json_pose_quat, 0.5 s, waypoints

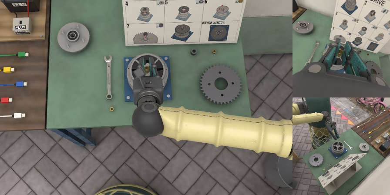R 631 83 206, 76 28 -59, 35 -94 1, 16. Camera 310 -22 1115, 25 8 -97, 31 -95 0
{"arm": {"position": [0.631, 0.083, 0.206], "rotation": [0.078, -0.877, -0.158, -0.448], "gripper": 0.016}}

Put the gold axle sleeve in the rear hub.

{"arm": {"position": [0.629, 0.086, 0.190], "rotation": [0.079, -0.877, -0.158, -0.447], "gripper": 0.000}}
